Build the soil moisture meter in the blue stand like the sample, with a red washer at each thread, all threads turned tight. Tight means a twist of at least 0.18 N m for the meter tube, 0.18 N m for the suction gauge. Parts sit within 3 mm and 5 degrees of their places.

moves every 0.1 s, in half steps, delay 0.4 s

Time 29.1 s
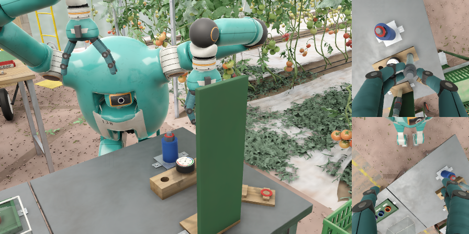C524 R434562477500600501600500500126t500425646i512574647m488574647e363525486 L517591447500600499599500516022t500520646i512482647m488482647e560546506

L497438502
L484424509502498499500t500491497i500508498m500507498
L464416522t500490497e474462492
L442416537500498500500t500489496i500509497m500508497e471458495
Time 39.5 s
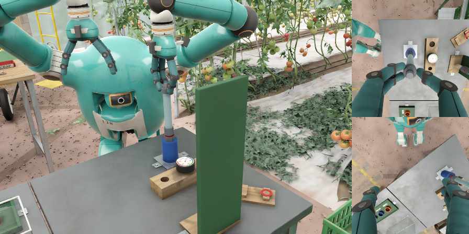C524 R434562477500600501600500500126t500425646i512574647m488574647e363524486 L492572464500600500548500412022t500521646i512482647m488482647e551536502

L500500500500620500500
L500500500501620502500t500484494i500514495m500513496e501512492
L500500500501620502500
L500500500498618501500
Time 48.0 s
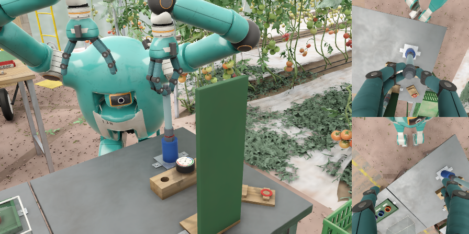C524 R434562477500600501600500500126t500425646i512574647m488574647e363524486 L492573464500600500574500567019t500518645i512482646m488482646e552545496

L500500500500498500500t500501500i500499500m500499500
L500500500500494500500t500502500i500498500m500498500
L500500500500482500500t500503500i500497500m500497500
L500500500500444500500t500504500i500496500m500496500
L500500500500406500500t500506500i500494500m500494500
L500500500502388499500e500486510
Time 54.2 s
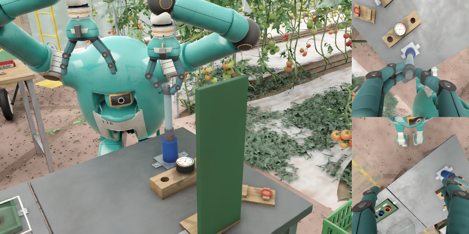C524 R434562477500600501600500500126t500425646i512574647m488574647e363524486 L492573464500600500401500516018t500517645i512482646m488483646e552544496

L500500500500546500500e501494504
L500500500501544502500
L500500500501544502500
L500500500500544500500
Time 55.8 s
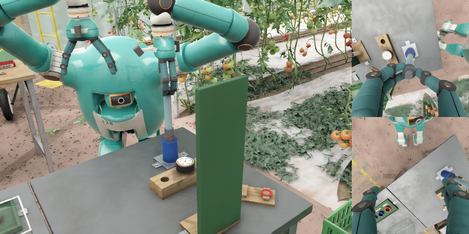C524 R434562477500600501600500500126t500425646i512574647m488574647e363525486 L492573464501600500475501597018t500517645i512482646m488483646e552544496

Lt500519507i500481505m500481505
Lt500539506i500456504m500456504
Lt500550501i500450500m500449500
Lt500540495i500468497m500467497
Li500479494m500479495
Lt500512495
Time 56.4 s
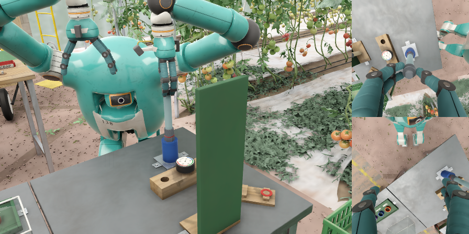C524 R434562478500600501600500500126t500425646i512574647m488574647e363525486 L492573464501600500475501597034t500525649i512474650m488475650e552544496

hold
L500490500t500496499i500505499m500505499
L500462500t500488500i500511500m500511499
L513444497500494500500t500486500i500511500m500510499e491470512
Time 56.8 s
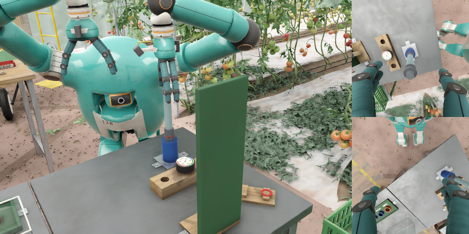C524 R434562477500600501600500500126t500425646i512574647m488574647e363525486 L492573464501600500475500597124t500572647i512431648m488430648e552544496

L545450493500484500500t500490499i500511499m500510499e510470533
L577474486500476500500t500493500i500511500m500511500e530488545
L597516476500472500500t500495500i500511500m500512500e544514544
L601548468500472500500t500495500i500512500m500512500e546530540
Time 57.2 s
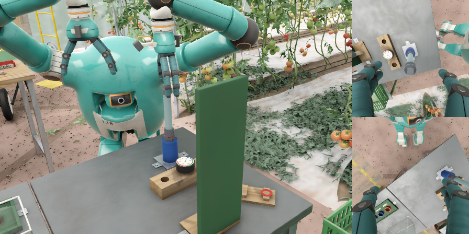C524 R434562477500600501600500500126t500425646i512574647m488574647e363525486 L492568464501600500475500597114t500566646i512436647m488436647e551543496

L595564460499472498500t500494500i500512497m500512497
L590570454499468498500t500493500i500512492m500512492
L584572448499468498500t500492500i500513486m500513486
L579574445499470498500t500491498i500511487m500512487
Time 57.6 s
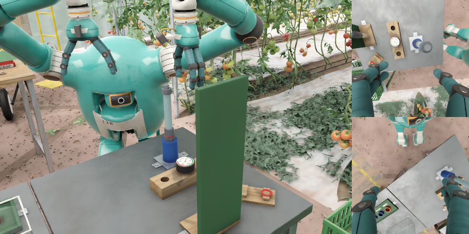C524 R434562478500600501600500500126t500425646i512574647m488574647e363525486 L509566461500600500457500590092t500557646i512448647m488448647e556541504

L574576438499468498500t500491494i500510491m500510491
L569576435500468500500t500491490i500503496m500503496
L561576431500470500500t500489487i500503499m500503499
L556576425499470498500t500489489i500502500m500502500
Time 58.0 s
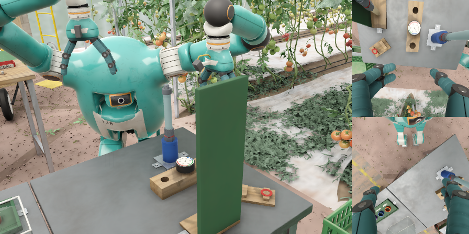C524 R434562477500600501600500500126t500425646i512574647m488574647e363525486 L528581450500600500438500578066t500549646i512465636m488465636e563548510

L550576421499470498500t500491493e474514452
L543574422499472498500t500497502i500503499m500503499e467518447
L533564424496472498500t500506505i500501500m500501500
L523562435497476500500t500501499
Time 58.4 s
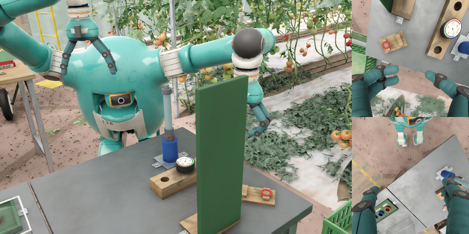C524 R434562477500600501600500500126t500425646i512574647m488574647e363525486 L543598435499600501421499561047t500535634i512472631m488472630e563554506

L510556457497482500500t500498497
L503544478499490498500
L501520492499496498500
Lt500497499
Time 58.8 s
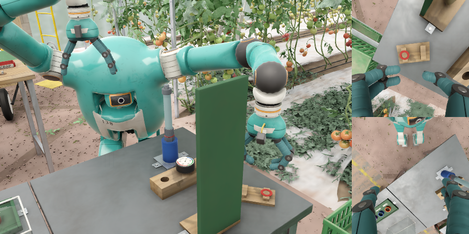C524 R434562477500600501600500500126t500425646i512574647m488574647e363525486 L552613419500600501410500543042t500533634i512474630m488474630e557558494

L498500501
hold
hold
L502514499
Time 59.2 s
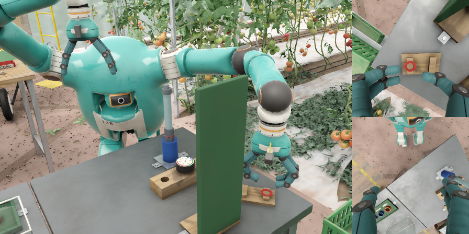C524 R434562477500600501600500500126t500425646i512574647m488574647e363525486 L553620415500600500407500537039t500530630i512474631m488474630e553563489

L503528498
L502532499
L500528500
L500524500
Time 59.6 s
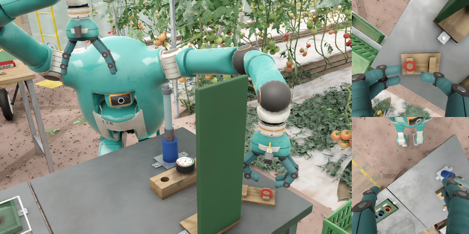C524 R434562477500600501600500500126t500425646i512574647m488574647e363525486 L553621415500600500407500537037t500527629i512474631m488474630e553563489

L500518500
hold
L500502500
hold
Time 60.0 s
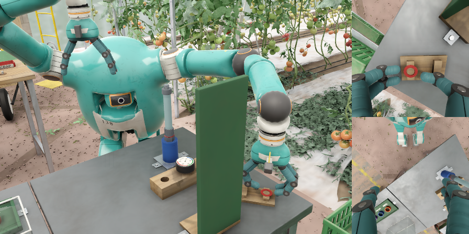C524 R434562477500600501600500500126t500425646i512574647m488574647e363525486 L553626414500600500407500537037t500527629i512474631m488474630e553565489

hold
Lt500496500i500505500m500505500
hold
L503500500t500496500i500505500m500505500
Lt500497500i500505500m500505500
L500500500i500505500m500505500
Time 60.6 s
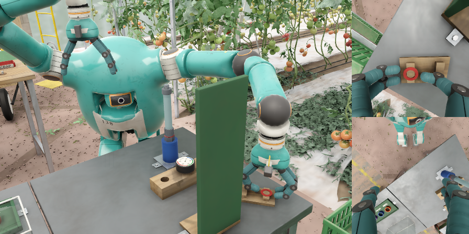C524 R434562477500600501600500500126t500425646i512574647m488574647e363525486 L553629414500600500407500537037t500527629i512474631m488474630e554566489

Lt500498500i500505500m500505500
Lt500497500i500505500m500505500
Lt500496500i500505500m500505500
Lt500501500i500499500m500505500
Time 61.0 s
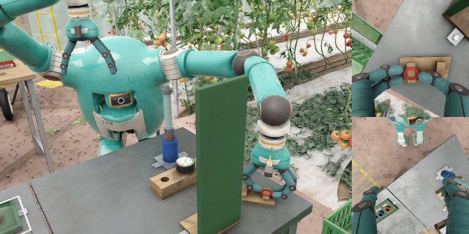C524 R434562477500600501600500500126t500425646i512574647m488574647e363525486 L554629414500600500407500537026t500523629i512480631m488480630e554566489

Lt500500499i500501499m500500499
Lt500497498i500502498m500501498
Li500503499
L500492500t500496499m500502500
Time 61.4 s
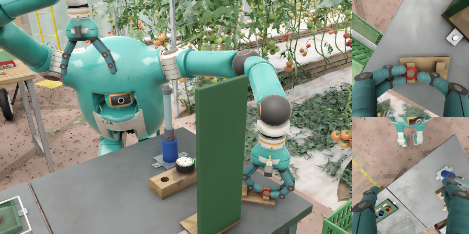C524 R434562477500600501600500500126t500425646i512574647m488574647e363525486 L554629414500600500407500537020t500521630i512484631m488485631e554566489

L500476500m500502500
L498456507500492500500i500504499
L493440520500480500500
L485430539500474500500
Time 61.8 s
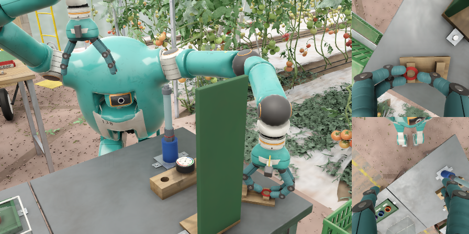C524 R434562477500600501600500500126t500425646i512574647m488574647e363525486 L554629414500600500407500537019t500521629i512484630m488485630e554566489

L477420555500472500500
L470414563501470502500m500502499
L463414566501468502500e523462550
L457414568500468500500
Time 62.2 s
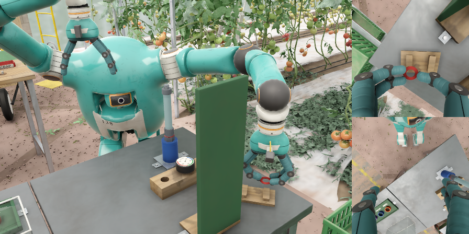C524 R434562477500600501600500500126t500425646i512574647m488574647e363525486 L553618418500600500404500528019t500521630i512484631m488485631e555563491

L451416568501468502500
L446420564501466502500
L440422563503466500500
L435424560503466500500
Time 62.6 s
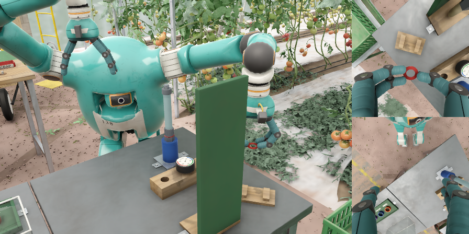C524 R434562477500600501600500500126t500425646i512574647m488574647e363525486 L545600432500600500400500505019t500521630i512484631m488485631e561555502

L427424556501466502500
L422428552501468502500
L416432549501468502500e476464488
L412440542503468500500e468460482
